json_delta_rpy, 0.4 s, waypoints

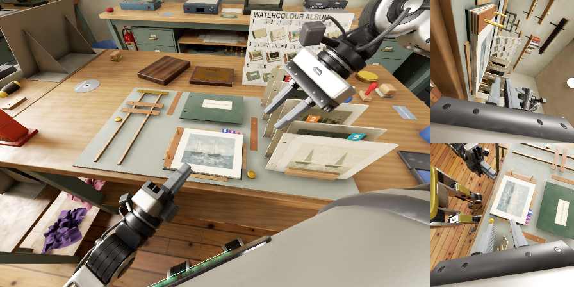R 306 -239 204, 12 51 -85, 99 2 15, 33. L 310 -20 87, 59 -80 4, 3 6 100, 10. Base. Head -20 52. Camera 111 -26 434, 58 -21 -79, -34 -94 0

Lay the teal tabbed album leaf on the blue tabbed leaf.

{"right": {"position": {"x": -73.0, "y": -99.3, "z": 41.9}, "rotation": {"roll": 12.6, "pitch": 7.1, "yaw": -23.4}}, "left": {"position": {"x": 0.0, "y": -0.1, "z": -0.2}, "rotation": {"roll": -0.1, "pitch": -0.1, "yaw": 0.1}}}
